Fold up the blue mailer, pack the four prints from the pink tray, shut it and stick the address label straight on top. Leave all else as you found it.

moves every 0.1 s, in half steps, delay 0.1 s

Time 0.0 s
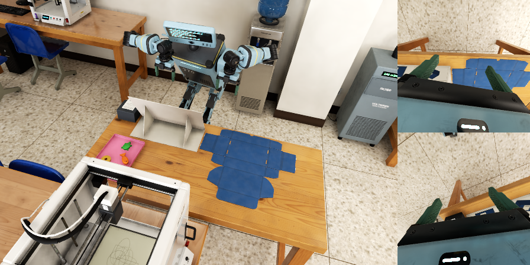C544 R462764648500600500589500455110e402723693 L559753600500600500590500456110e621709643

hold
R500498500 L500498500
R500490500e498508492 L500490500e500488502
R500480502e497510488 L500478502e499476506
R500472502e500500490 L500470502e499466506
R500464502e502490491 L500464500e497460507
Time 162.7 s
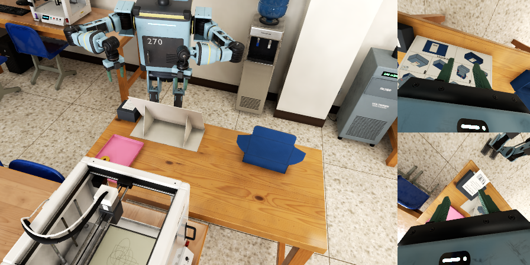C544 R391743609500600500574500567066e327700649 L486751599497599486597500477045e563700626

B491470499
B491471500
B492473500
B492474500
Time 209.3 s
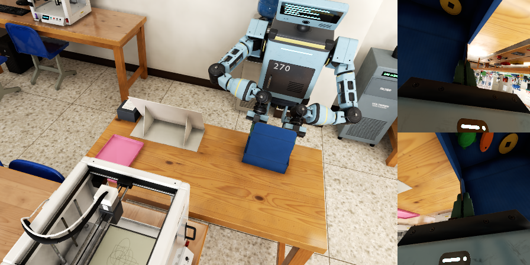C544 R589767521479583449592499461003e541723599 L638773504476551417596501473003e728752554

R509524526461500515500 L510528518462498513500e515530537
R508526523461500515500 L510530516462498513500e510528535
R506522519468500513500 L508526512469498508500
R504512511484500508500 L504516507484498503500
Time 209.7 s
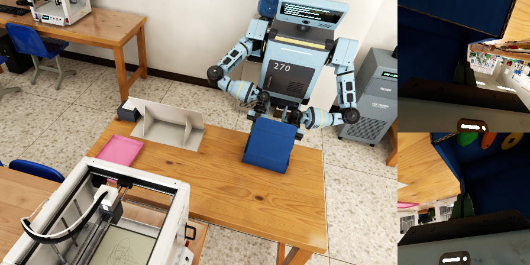C544 R591773528471560425592496462003e539733606 L639778509472519406596504472003e732759563

hold
hold
hold
L502504499
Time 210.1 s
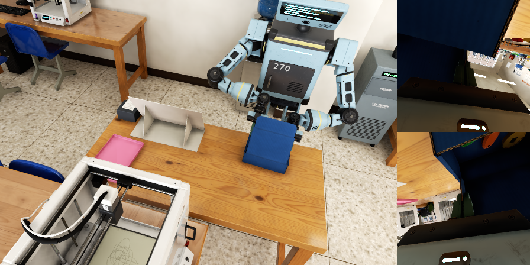C544 R591773529471556423592496462003e539733607 L640779510472515405596504472003e732760564

R500500500501502502528
hold
R500500500500500500500
hold
hold
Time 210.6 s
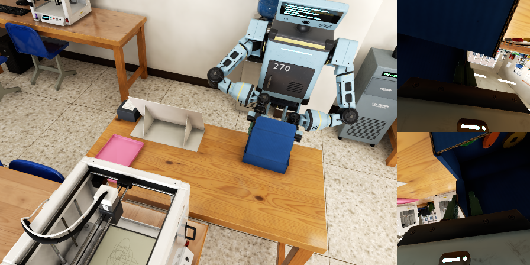C544 R591773529470556423592496462031e540733607 L640779510472515405596503472003e732760564

hold
R505484515
R517450551
R519428563508490504505e478468503
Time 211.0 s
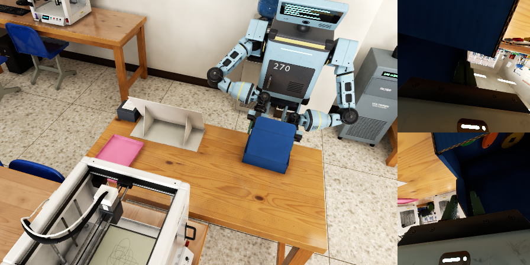C544 R593769534471556423592496462031e539733607 L640779510472515405596503472003e732760564

R508430542523468511500e460436505
R494438513533450516505e449412513
R485440499537444517500
R482436496540442518505
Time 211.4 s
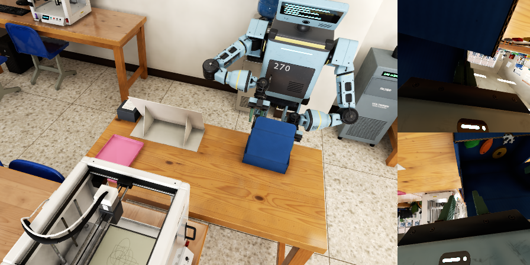C544 R593757539485567427599509488041e532722608 L640779510472515405596503473003e732759564

R480434496539442516500
R484436495537444517505
R494444489537444517500
R511456475539442516507
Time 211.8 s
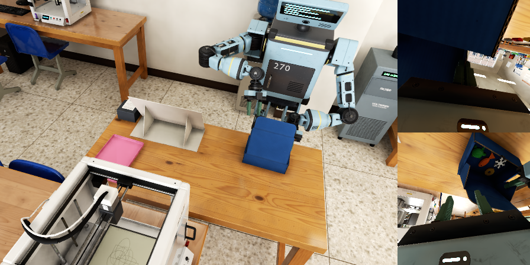C544 R590742538503586449590520538051e525700611 L640779510473515405596503473003e732759564

R528470459539442516500
R545482445538442519506
R555488437538442519500
R556492436537444517506
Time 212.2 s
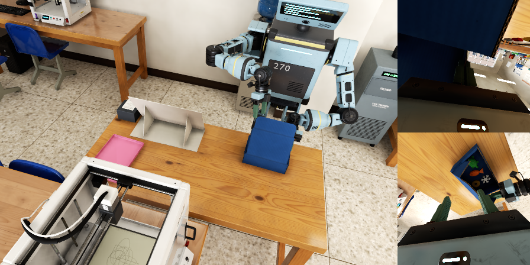C544 R598737527506597478562514577064e539692593 L640779510473515405596503473003e732759564

R552496442535448516500
R552506448530454515500
R570528451516472509500e613498442
R580544456506488504500
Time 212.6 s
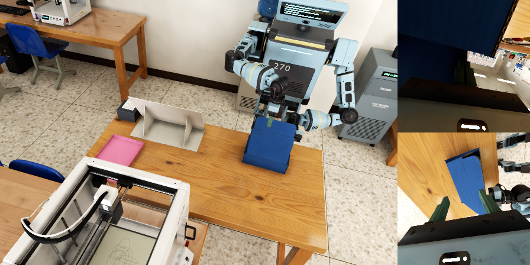C544 R611739516501600500534500594070e565690577 L640779510472515405596503473003e732759564

R552532474
hold
hold
R496502499
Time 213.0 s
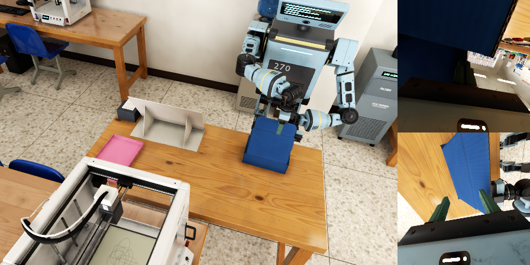C544 R618742512500600501532499595070e572691574 L640779510472515405596503473003e732759564

hold
hold
R501510508
R504524524498498501500
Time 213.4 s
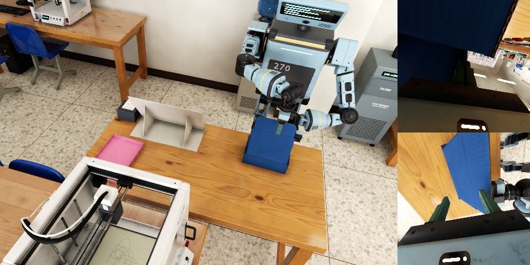C544 R618743513500600500533500595070e572692574 L640779510472515405596503473003e732759564

R507534532
R508538531500498500500
R507546525
R503554516
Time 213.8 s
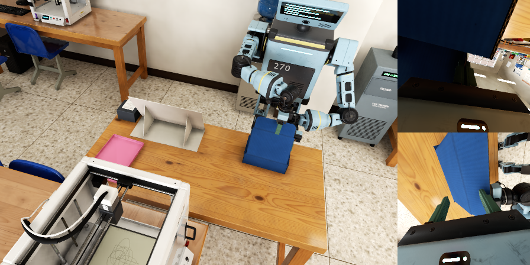C544 R620749519500600500531500595070e568695576 L640779510472515405596503472003e732760564

R499558504
R496560495
R492554484
R489550474498500501488e516518497
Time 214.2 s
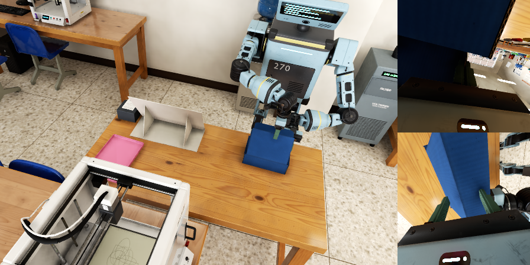C544 R620760520500600501531499595070e567701576 L640779510473516405596503473003e732759564

R490536478494500502500
R496518489492500503476
R500504500491500503500
R501500504491500503500
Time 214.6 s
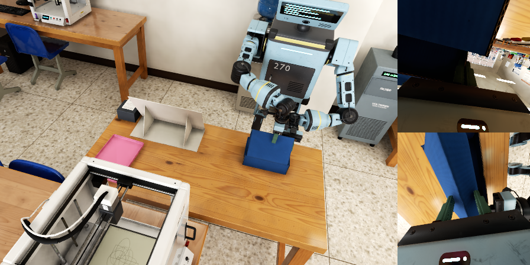C544 R619766517499600498531502595046e569703576 L640779509474516405596502474003e732759564

R501500502492500503500
hold
hold
L501500502501502502527
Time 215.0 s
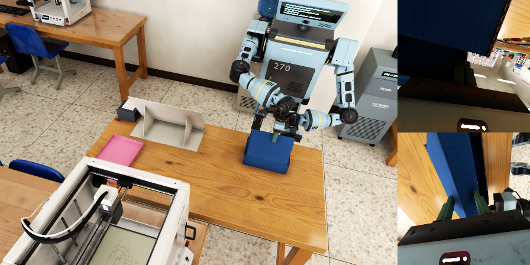C544 R619765518498600494531506595046e567703576 L640779509473516405596502473003e732759564

hold
hold
hold
L504498511
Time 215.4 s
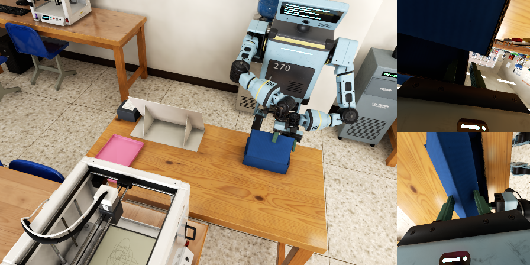C544 R619765518498600494531506595046e567703576 L640779510472516405596503473030e732759564

L521490556500498500500
L542486587507498502522e542510530
L569492553530508502500e585476507
L580500498554518503524e616440488
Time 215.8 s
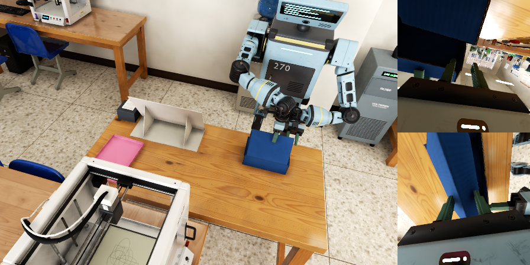C544 R619765518498600494531506595046e567703576 L649777522471525408596507472051e742759567

L561508462559522505500
L533512453555522507500
R500504500 L512516449553520505500
L496518446550518504500
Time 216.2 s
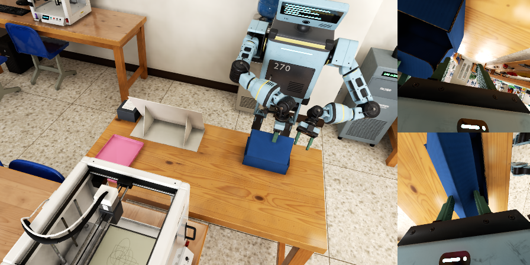C544 R619765517498600494531506595046e567703576 L657780513456558431590524463061e758743561

L488518445547516503500
L484518448546516503500
L485516450546516503500
L485516450544516504500
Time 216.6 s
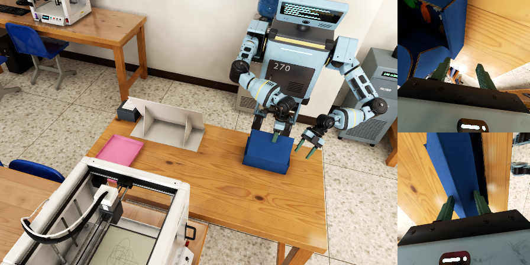C544 R619765518498600494531507595046e567703576 L655784501448575459585538463061e755733551

L484514453542514505500e454490469
L486514454541514503500e442512478
L486512458539514504500e431516477
L486512458539514504500
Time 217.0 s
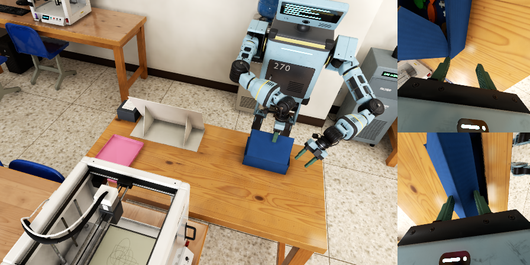C544 R619765518498600494531507595046e567703576 L651787491443582489580551468061e743733545

L482512466533514504500
L473514476527510504500
L467518484522508501500
L467518484519506500500
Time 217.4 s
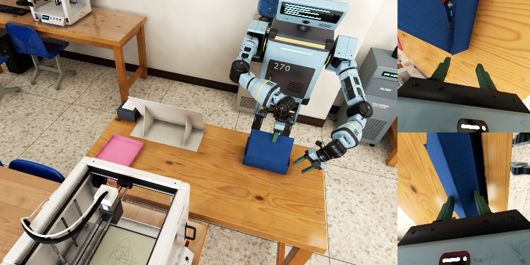C544 R619765518498600494531506595046e567703576 L646789486441580512576559473061e725733540

L450524496515506501500
L415536518509502501500
L407540532
L437528532
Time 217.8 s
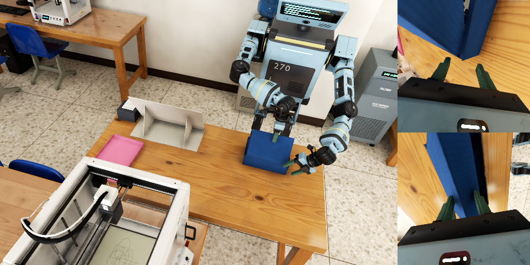C544 R619765518498600494531506595046e567703576 L630796489441578520574562476061e704733540

L472514524
L494506513
hold
hold
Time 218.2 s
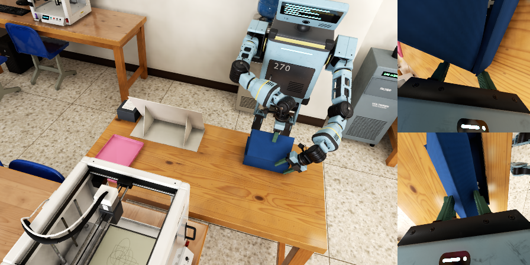C544 R619765518498600494531506595046e567703576 L627797492441579519575562476061e704735541

R501512502489496504500
R504524507475492508497
R505532515470494510500
R505536521470498510500
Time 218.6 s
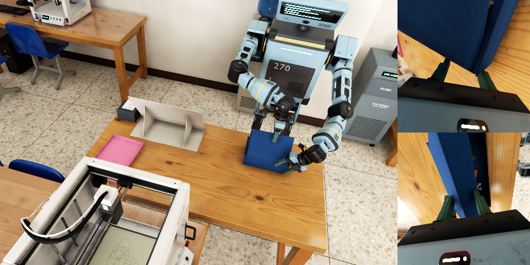C544 R620768519495598482527518595044e565703577 L627797492441579519575562476061e704735541

R506538523471498508500
R505540521471498508500
R506540517471500508500
R505540513471500508500e501520502
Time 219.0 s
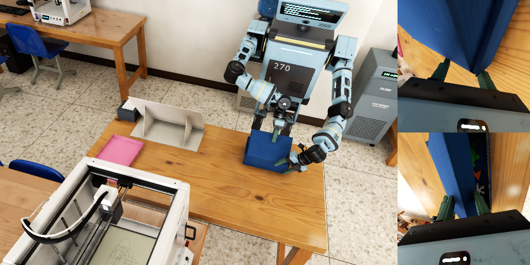C544 R621776524488590458524543587044e561708580 L627797492441579519575562476061e704735541

R503538509469500508500
R503534508473500507505
R503520508496500501500
R502508506520500495508
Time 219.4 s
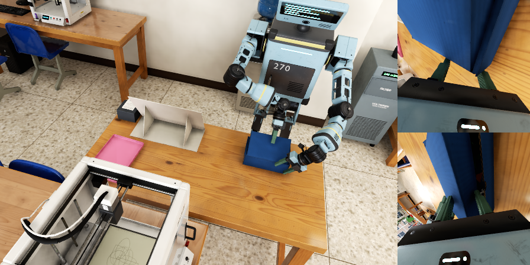C544 R622782527485582445522557579050e561712580 L627797492441579519575562476061e705735541

R503500508531500492500
R501500510533500491510
R503502514533500491500
R505502513531502492512
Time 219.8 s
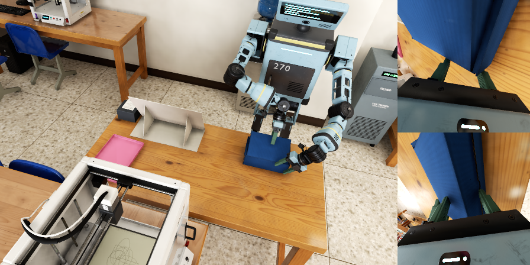C544 R622782528490593466525536590069e561710580 L627797492441579519575562476061e705735541

R506510519530502490500
R505520521528500490500e506506500
R505534520525500493500
R502538512520500495500
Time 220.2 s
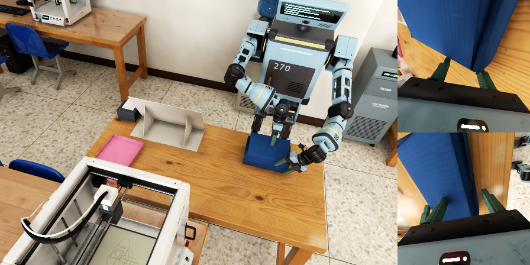C544 R623784532495598483527518595080e562711580 L627797492441579519575562476061e705735541

R503538508
R501532504504500499503
R501520502
hold
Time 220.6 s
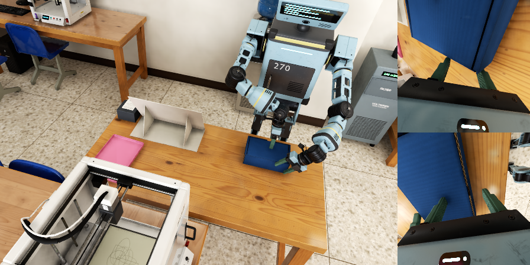C544 R624790533497599489527512596084e564715580 L627797492441579519575562475061e704735541

hold
hold
hold
hold
R468470513501500502496 L517456482
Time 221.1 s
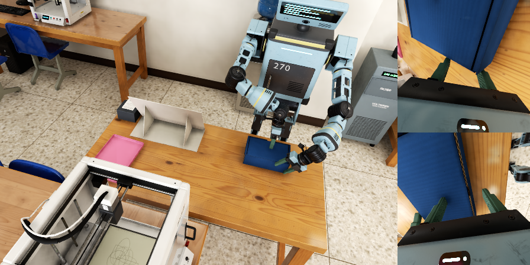C544 R624790533497599488527512595084e564715580 L627798492441579519575562476061e704735541

R434434525495500504486 L538416468499500496494e548462473
R401432532479500507500 L561406475493502479500
R381466547468500511492 L578430499489502461493
R370488553461500511500e386480592 L590446509484500448500
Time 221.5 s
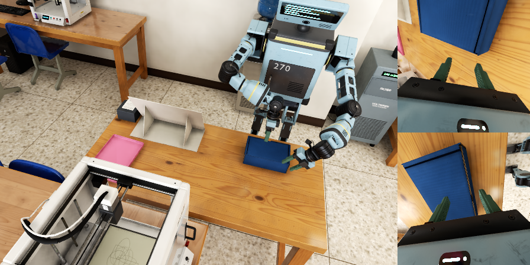C544 R612781537494598481526520594069e551708586 L634784487447583518578556474055e713728537

R369488551461502511491e394484606 L599450513482502441493
R372490552464502512500e405492619 L604452515481502439500
R373492554466500512491e416498632 L597452513483502444500
R371494555466500512500e425502646 L563470510490500463500
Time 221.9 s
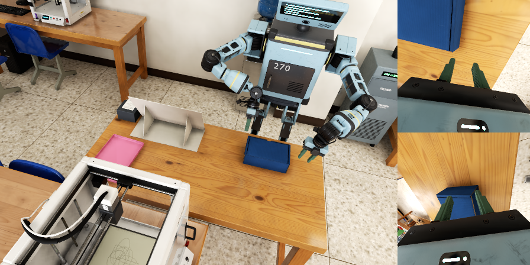C544 R584778548486588454525548584052e528705608 L655773490484599505593517469040e726717534

R371492555464502512491e440502658
R371490557462502513500e458498667
R375490562464500512500e476492671 L499500498
R381496572468500511500e493486665
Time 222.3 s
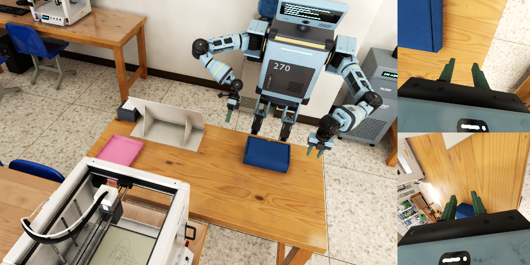C544 R557776560479571433521570568034e514705642 L663769491500600500595500468040e728713533

R385498579470500510500
R394500580474500509500
R401500580475500508500
R406502578477500508500
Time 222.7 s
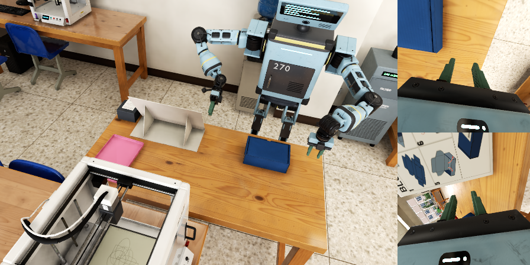C544 R530775578474551418515586549034e517699679 L663769491500600500595500468040e728713533

R410504577477500508500
R412502577477500508500
R411502579477500508500e510482522
R407502580475500508500
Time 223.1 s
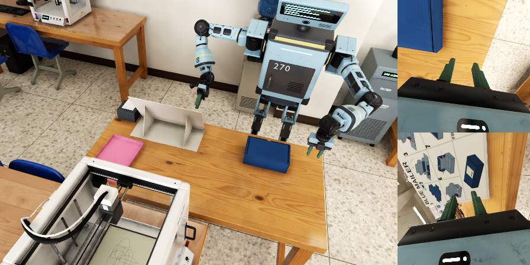C544 R512776592471537412511593536034e520696689 L663769491500600500595500468040e728713533

R402502584473500507500
R414500576477500506500
R452498544486498503500
hold
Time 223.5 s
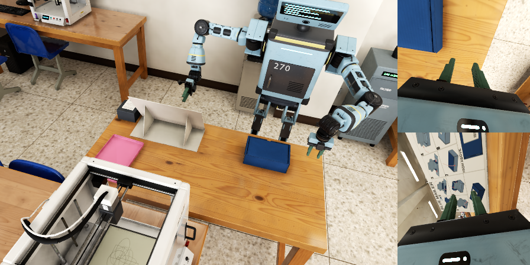C544 R491777611469518407505598517034e520695688 L663769491500600500595500468040e728713533

hold
hold
hold
hold
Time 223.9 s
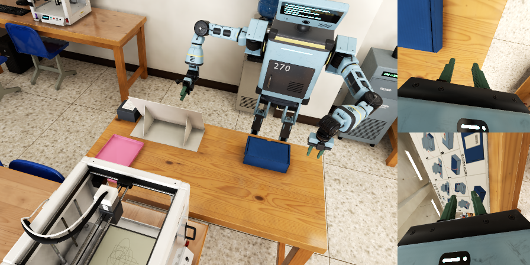C544 R490777612469517406505598516034e520695688 L663769491500600500595500468040e728713533

L498500501
hold
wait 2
B500499500
B500496500
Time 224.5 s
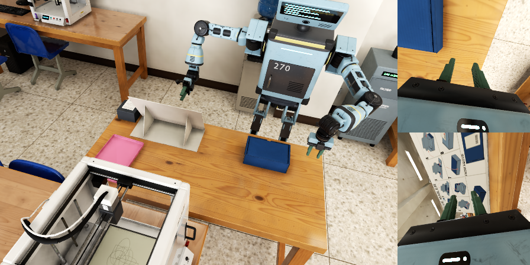C544 R490777611469517406505598516034e520695688 L663769491500600500595500468040e728713533

B500491501
B500487501
L496500501 B499483501
R498502501 B499479501
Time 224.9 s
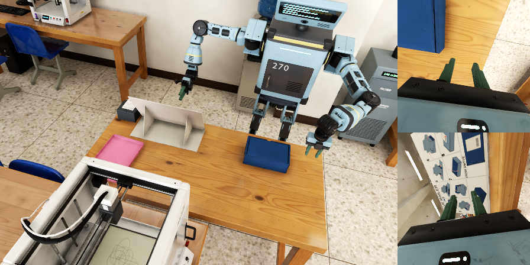C544 R487777612469517406505598516034e517695688 L660769492500600500595500469040e725713534

B499476501
B500473502
B499470502
B499468502
